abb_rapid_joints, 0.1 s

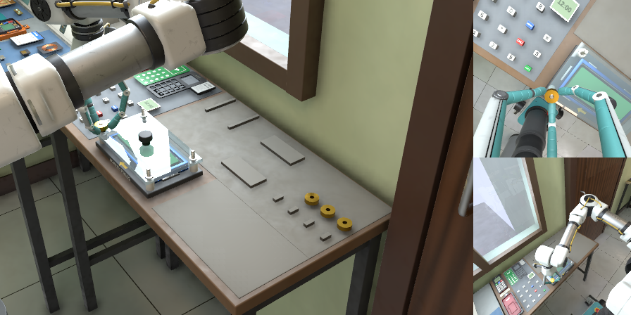R joints 109 3 -99 121 97 -77 -165, 371 165 57, 0 0 -100, 19 -98 0, 25, tips 0 -19 199, 16 10 200, -16 9 200. Torso joints 262. Base. Camera 42 -926 782, 42 69 -59, 86 -51 1
MoveAbsJ [108.8,2.6,-98.6,120.6,96.6,-77.4,-164.6], vmax, fine, tool0;
g_MoveTo 24.6;
Set_thumb [0.0,-19.0,199.4];
Set_index [15.6,10.3,199.6];
Set_middle [-15.9,9.1,199.5];
Set_torso [262.3];
Set_base [0.0,0.0,0.0];

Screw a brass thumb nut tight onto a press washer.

MoveAbsJ [108.7,2.6,-98.5,120.6,96.5,-77.5,-166.6], vmax, fine, tool0;
g_MoveTo 22.6;
Set_thumb [0.0,-18.0,199.4];
Set_index [15.6,8.3,199.6];
Set_middle [-14.9,9.1,199.6];
Set_base [0.1,0.1,0.0];
